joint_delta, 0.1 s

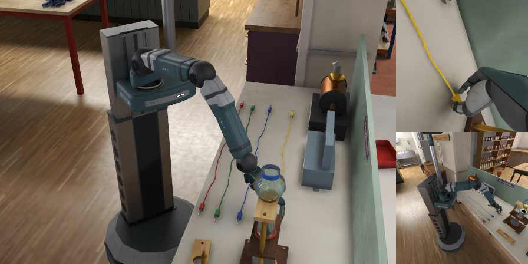R joints -14 75 72 -12 -41, 746 155 800, 33 -33 -89, 71 71 0, 13, tips 15 26 124, 15 66 125, 6 44 74. Torso joints 732. Base. Camera 1657 -652 1970, -73 41 -54, 50 87 -2

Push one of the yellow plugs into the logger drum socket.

R503512487500498495t500503500i500496500m500500499
